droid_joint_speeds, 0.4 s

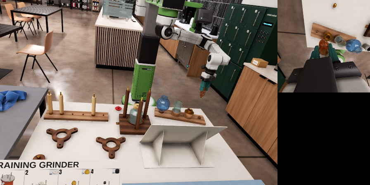R joints -104 83 100 110 -80 -84 -23, 599 294 289, 0 0 -100, 26 -96 0, 32. Torso joints 529. Base. Camera 1695 -423 818, -86 20 -47, 14 98 15

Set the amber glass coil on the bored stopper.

[0.00, 0.00, 0.02, 0.00, 0.01, 0.01, 0.00, 1.00, 0.110, 0.000, 0.000, 0.000]
